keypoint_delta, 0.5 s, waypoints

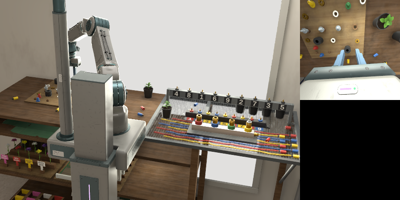R -427 808 2141, 1 100 0, 97 -1 -24, 34. Base. Camera 962, 1 40 92, 100 -3 0

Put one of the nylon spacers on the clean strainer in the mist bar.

R419566533500500502500500502 B500500500
